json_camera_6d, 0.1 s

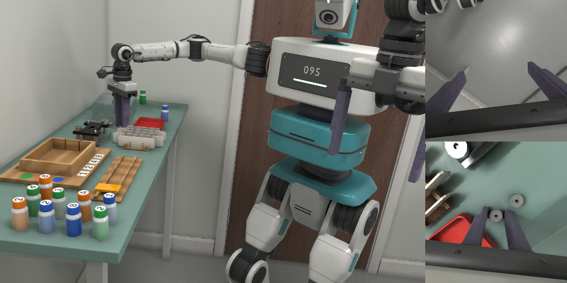R -331 -62 1382, -8 94 34, -67 -31 68, 34. L 276 32 653, -9 94 34, 73 29 -61, 128. Base. Camera 457, 9 -94 -34
{"right": {"position": [-0.331, -0.062, 1.382], "rotation": [-0.742, 0.171, -0.648, -0.665, -0.310, 0.679], "gripper": 0.034}, "left": {"position": [0.276, 0.032, 0.653], "rotation": [0.672, -0.195, 0.714, 0.735, 0.294, -0.611], "gripper": 0.128}, "base": [0.000, 0.000, 0.000]}

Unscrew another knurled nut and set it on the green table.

{"right": {"position": [-0.330, -0.069, 1.379], "rotation": [-0.742, 0.171, -0.649, -0.665, -0.310, 0.679], "gripper": 0.034}, "left": {"position": [0.276, 0.032, 0.653], "rotation": [0.672, -0.195, 0.714, 0.735, 0.294, -0.611], "gripper": 0.128}, "base": [0.000, 0.000, 0.000]}
